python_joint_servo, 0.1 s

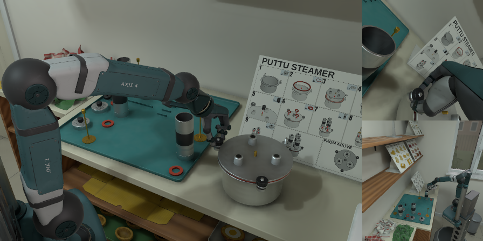R joints -7 -4 118 27 -16, 525 59 130, 6 -16 -98, 94 34 0, 14, tips 15 26 124, 15 67 125, 6 43 74. Torso joints 474. Base. Camera 60 -690 781, 35 75 -56, 90 -43 -2
arm.servo_j([-0.115, -0.067, 2.061, 0.479, -0.286])
arm.gripper.move(0.014)
arm.move_thumb(0.015, 0.026, 0.124)
arm.move_index(0.015, 0.067, 0.125)
arm.move_middle(0.006, 0.043, 0.074)
torso.move(0.474)
base.move(0.000, 0.000, 0.000)

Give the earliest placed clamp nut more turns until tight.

arm.gripper.move(0.000)
arm.move_thumb(0.017, 0.045, 0.119)
arm.move_index(0.018, 0.047, 0.119)
arm.move_middle(0.006, 0.043, 0.071)
